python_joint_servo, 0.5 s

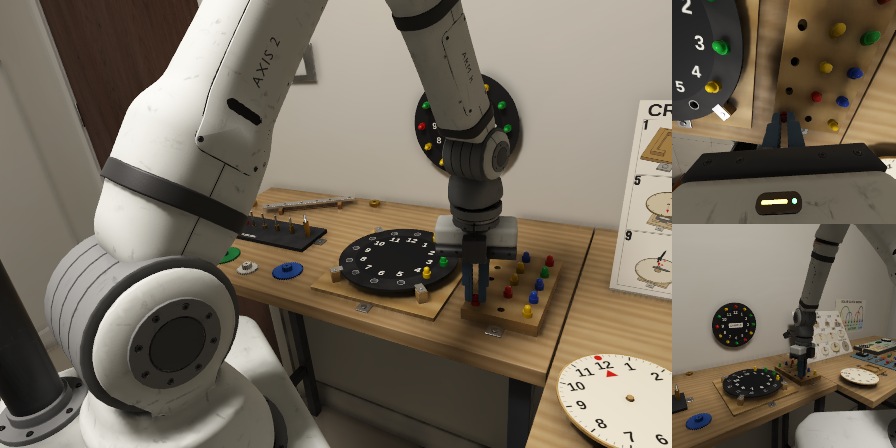R joints -17 35 119 0 26 -30, 497 130 42, 0 0 -100, 72 -70 0, 9. Torso joints 558. Base. Camera 84 -344 475, 35 83 -43, 89 -44 -13
arm.servo_j([-0.288, 0.617, 2.078, 0.009, 0.450, -0.519])
arm.gripper.move(0.009)
torso.move(0.558)
base.move(0.000, 0.000, 0.000)

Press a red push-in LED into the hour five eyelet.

arm.servo_j([-0.345, 0.508, 2.093, 0.008, 0.543, -0.461])
arm.gripper.move(0.000)
